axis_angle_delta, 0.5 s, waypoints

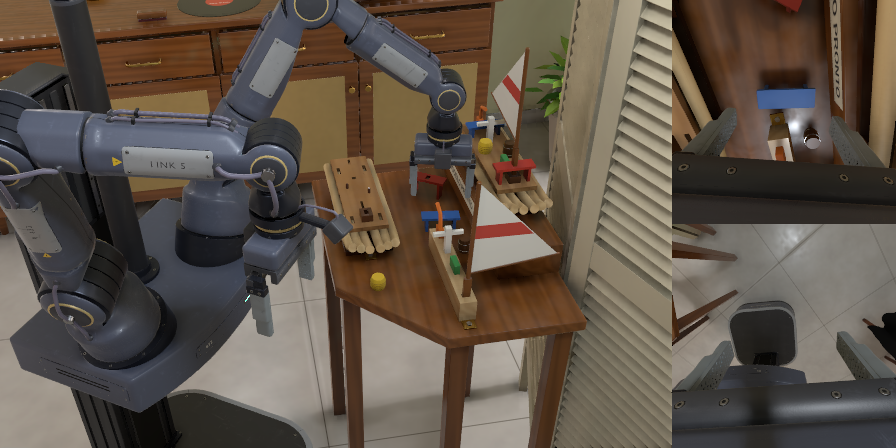R 407 -180 303, 0 0 -100, 0 -100 0, 110. L 431 427 102, -1 -1 -100, 95 30 -1, 99. Base. Camera 812 -841 990, -36 72 -59, 91 41 -4

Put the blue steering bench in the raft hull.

right position: 0.0 0.0 0.0
left position: 0.2 0.5 -6.8; rotation: 0.03 -0.06 1.00 7.0
base: 0.0 0.0 0.0
